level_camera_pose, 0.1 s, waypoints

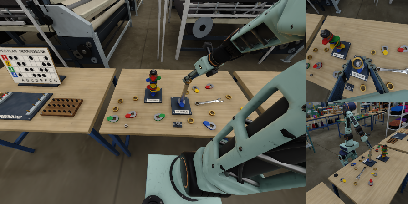R 210 384 480, -23 87 44, 89 0 46, 40. Base. Camera 1488, 0 78 62, 100 0 0
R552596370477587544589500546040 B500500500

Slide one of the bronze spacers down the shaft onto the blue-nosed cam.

R552601370477587545589500545037
